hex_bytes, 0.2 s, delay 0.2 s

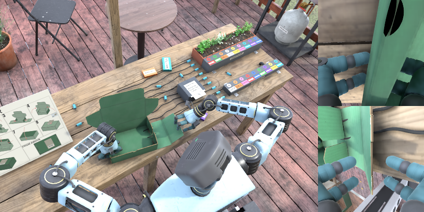R 176 1121 639, -61 77 -22, 72 64 26, 40, tips 19 -28 112, 19 28 113, -19 28 113, -19 -28 112. L -169 1171 507, -4 100 -1, 87 4 49, 4, tips 18 13 107, 19 -7 106, -19 -13 107, -19 7 106. Base. Camera 1171, 6 82 57, 100 -7 0

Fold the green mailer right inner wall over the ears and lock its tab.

7EF77790582E7E47F2A5C800800800800800800800800800800800800800800800800800800FFF800800800800800800800800800800800800800800800
